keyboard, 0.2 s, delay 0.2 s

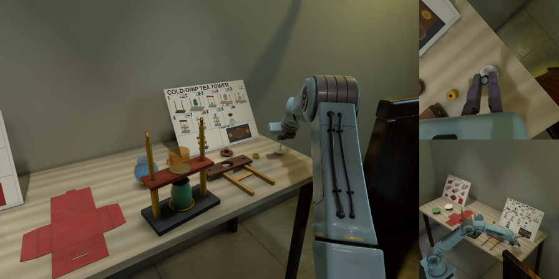R 304 400 927, -2 80 60, 100 0 4, 13. Camera 477, 0 40 92, 100 1 0

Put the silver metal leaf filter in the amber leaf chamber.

> a11 r32 s30 k1 q3 x12
